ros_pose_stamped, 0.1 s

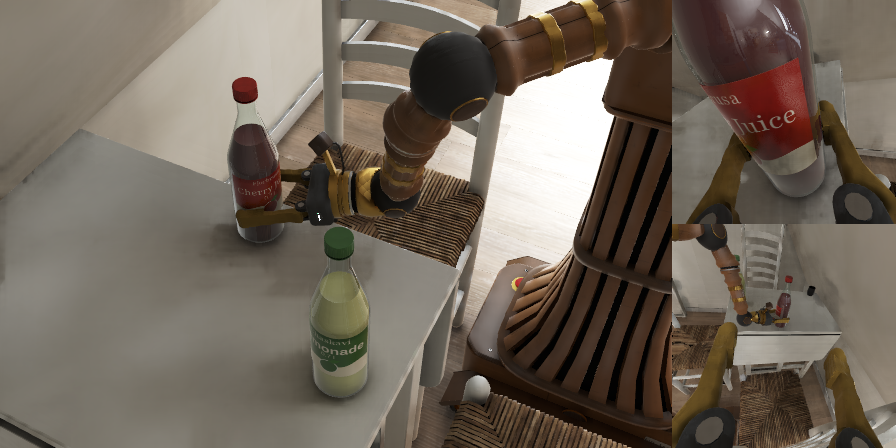R 418 29 1144, 22 92 -33, 96 -26 -7, 100. L 542 475 842, 92 35 -15, 36 -93 0, 72. Camera 49 1150 1684, 32 -60 -74, -89 -46 -1
right_pose: {position: {x: 0.4175, y: 0.0290, z: 1.1436}, orientation: {x: -0.659, y: -0.481, z: -0.440, w: 0.374}}
right_gripper: {position: 0.1000}
left_pose: {position: {x: 0.5420, y: 0.4747, z: 0.8420}, orientation: {x: -0.747, y: -0.136, z: -0.640, w: 0.120}}
left_gripper: {position: 0.0723}

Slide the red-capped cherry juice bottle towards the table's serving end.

right_pose: {position: {x: 0.4179, y: 0.0290, z: 1.1438}, orientation: {x: -0.659, y: -0.481, z: -0.440, w: 0.374}}
left_pose: {position: {x: 0.5414, y: 0.4751, z: 0.8552}, orientation: {x: -0.747, y: -0.138, z: -0.640, w: 0.120}}
left_gripper: {position: 0.0625}
